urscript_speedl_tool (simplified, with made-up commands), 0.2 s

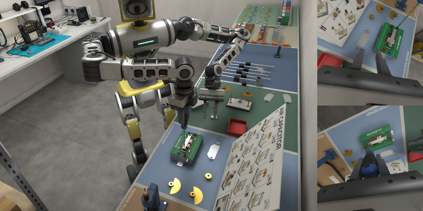R 56 554 644, 0 100 0, 55 0 84, 33. L 180 660 767, -16 71 -69, -97 0 23, 32. Base. Camera 772, -4 60 80, 100 7 0

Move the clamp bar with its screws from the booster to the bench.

right: speedl(in_tool([0.003, -0.004, -0.001, 0.00, -0.01, 2.05]), a=5)
right: rq_move(202)
left: speedl(in_tool([0.000, 0.000, 0.000, 0.00, 0.00, 0.00]), a=5)
left: rq_move(181)
set_base([0.000, 0.000, 0.00])
